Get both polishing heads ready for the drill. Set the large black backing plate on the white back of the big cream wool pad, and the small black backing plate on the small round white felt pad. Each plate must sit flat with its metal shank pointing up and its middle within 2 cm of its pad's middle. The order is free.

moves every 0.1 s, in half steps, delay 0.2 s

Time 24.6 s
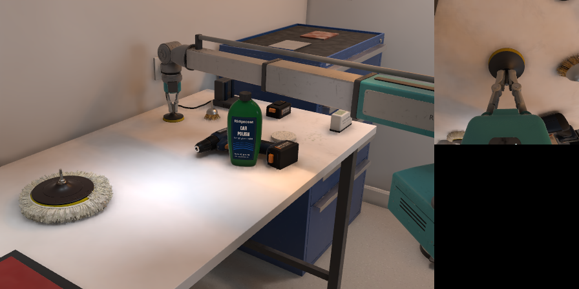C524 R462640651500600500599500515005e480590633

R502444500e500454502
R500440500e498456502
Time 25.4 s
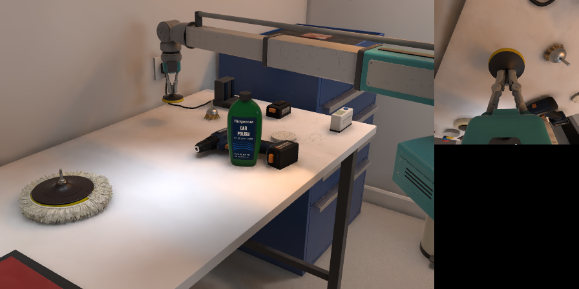C524 R462622651500600500599500515005e480574633

hold
hold
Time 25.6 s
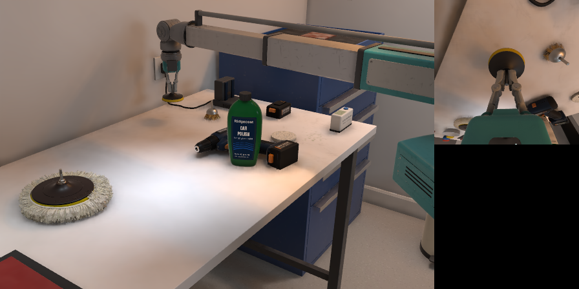C524 R462623651500600500599500515005e480574633

R516498491
R533498483
R559498472
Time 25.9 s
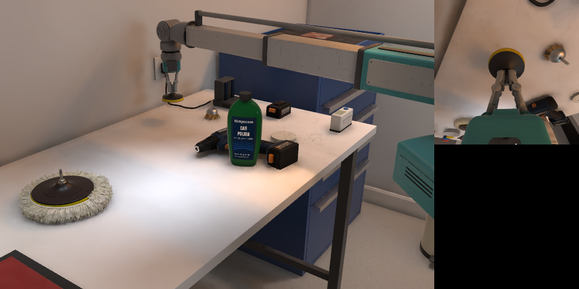C524 R462623651500600500599500515005e481574633

R577500465
R592500457
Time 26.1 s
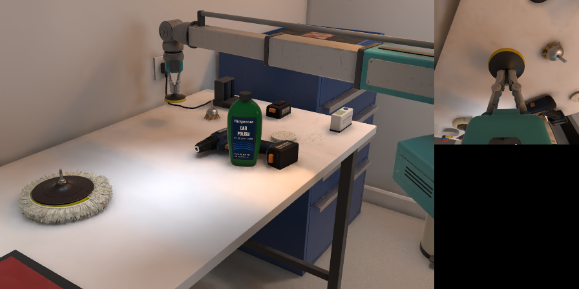C524 R465622649500600500599500515005e483574631

R600500452
R602500452
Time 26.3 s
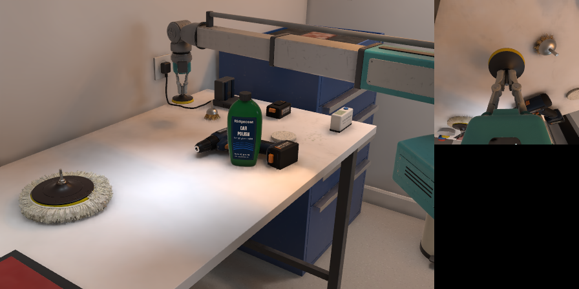C524 R476622644500600500599500515005e496574625

R600500452
R600500452
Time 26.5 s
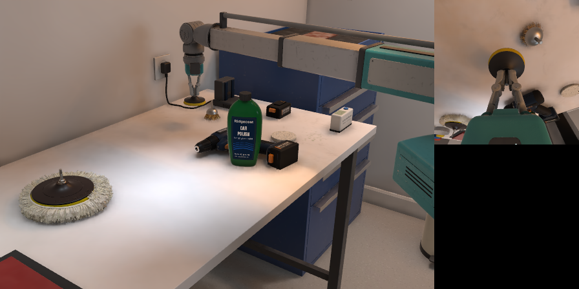C524 R487623639500600500599500515005e507574619

R600498452
R600500452
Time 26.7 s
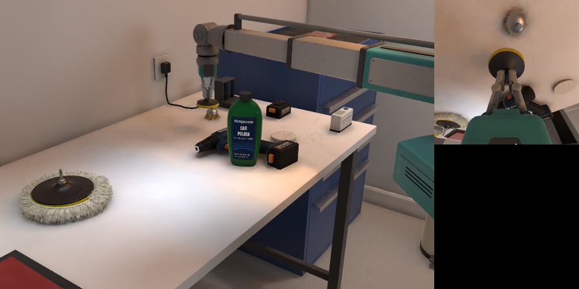C524 R497623633500600500599500515005e517574613

R602500452
R602500452
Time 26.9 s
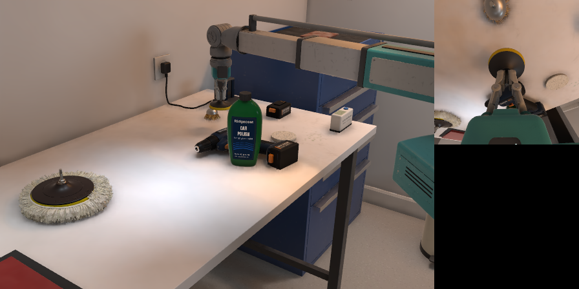C524 R508622628500600500599500515005e528574608

R600498452
R600498452
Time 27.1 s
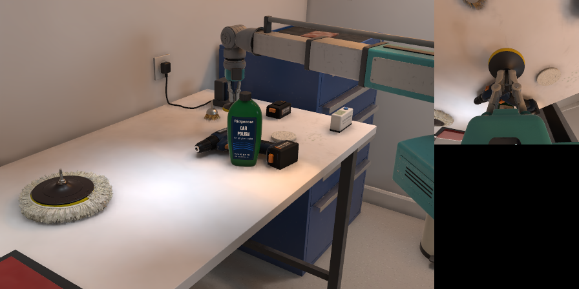C524 R519623623500600500599500515005e538574602

R600500454
R592500457
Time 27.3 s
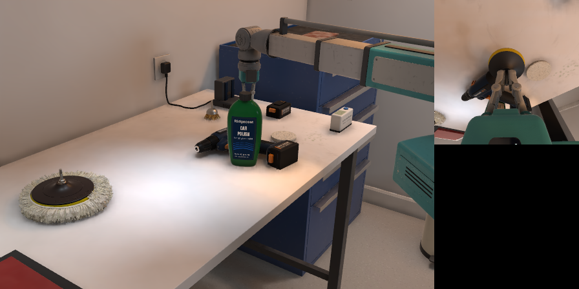C524 R530623617500600500599500515005e549574596

R581500461
R559498472
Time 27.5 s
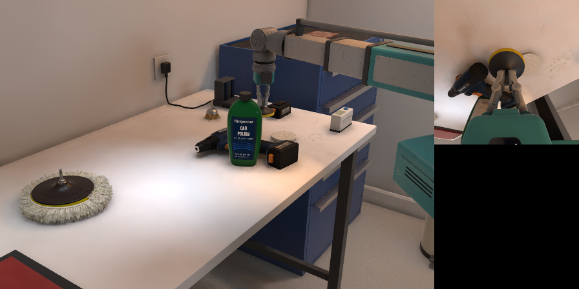C524 R541623612500600500599500515005e559574591

R537498481
R518500491
